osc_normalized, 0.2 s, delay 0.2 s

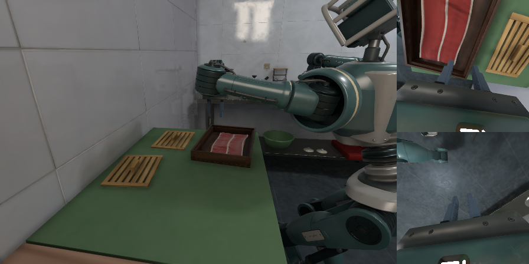R 338 -257 148, 0 -1 -100, 98 22 0, 22. L 496 239 128, 0 0 -100, 73 68 0, 42. Base. Camera -250 831 398, 78 -52 -35, -56 -83 -2

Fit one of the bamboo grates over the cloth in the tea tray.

[0.000, 0.000, 0.000, 0.000, 0.000, 0.000, 0.61, 0.149, 0.229, -0.072, 0.000, 0.000, 0.000, 0.23, 0.000, 0.000, 0.000]
